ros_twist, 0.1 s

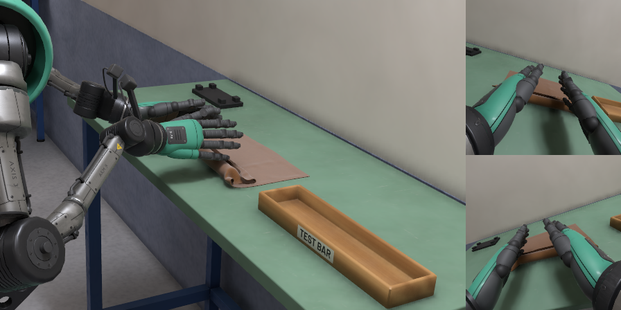R 457 -50 916, 43 74 -51, 90 -40 18, 29, tips 56 104 74, 27 143 97, 4 153 102, -18 145 98, -40 120 89. L 464 -57 915, 38 -77 -51, -92 -34 -19, 30, tips 55 -104 75, 27 -143 96, 4 -153 102, -18 -145 98, -40 -123 86. Base. Camera -148 -1313 1427, 46 81 -36, 88 -48 5

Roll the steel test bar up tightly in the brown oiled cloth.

right_twist: {linear: {x: 0.000, y: 0.005, z: -0.021}, angular: {x: 0.00, y: 0.00, z: 0.00}}
right_gripper: {position: 0.029}
right_thumb: {thumb_x: 0.000, thumb_y: 0.000, thumb_z: 0.000}
right_index: {index_x: 0.000, index_y: 0.000, index_z: 0.000}
right_middle: {middle_x: 0.000, middle_y: 0.000, middle_z: 0.000}
right_ring: {ring_x: 0.000, ring_y: 0.000, ring_z: 0.000}
right_little: {little_x: 0.000, little_y: 0.000, little_z: 0.000}
left_twist: {linear: {x: 0.000, y: -0.001, z: -0.017}, angular: {x: 0.00, y: 0.00, z: 0.00}}
left_gripper: {position: 0.030}
left_thumb: {thumb_x: 0.000, thumb_y: 0.000, thumb_z: 0.000}
left_index: {index_x: 0.000, index_y: 0.000, index_z: 0.000}
left_middle: {middle_x: 0.000, middle_y: 0.000, middle_z: 0.000}
left_ring: {ring_x: 0.000, ring_y: 0.000, ring_z: 0.000}
left_little: {little_x: 0.000, little_y: 0.000, little_z: 0.000}
cmd_vel: {linear: {x: 0.000, y: 0.000}, angular: {z: 0.00}}
